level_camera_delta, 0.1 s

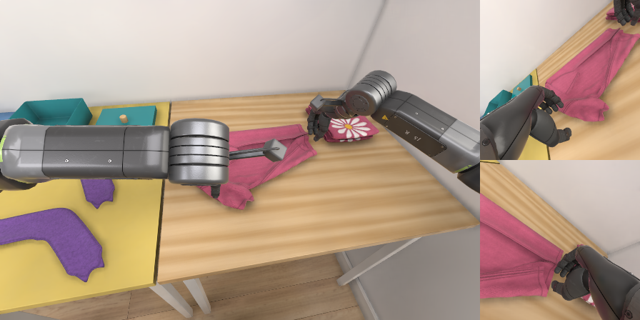R 242 410 497, 0 100 0, -17 0 98, 14, tips 15 32 124, 21 61 125, 4 61 125, -12 62 122, -28 64 109. L -46 370 279, -1 100 1, 17 1 -98, 44, tips 15 -17 124, 21 -76 125, 4 -76 125, -12 -77 122, -28 -78 109. Base. Camera 478, 2 73 68, 100 -3 0

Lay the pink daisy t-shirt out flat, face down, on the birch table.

R500500500500500500499t500500499i500500500m500500500r500500500l501501500 L504501499502500500497t500497500i500501500m500501500r500504500l501503500 B500500500
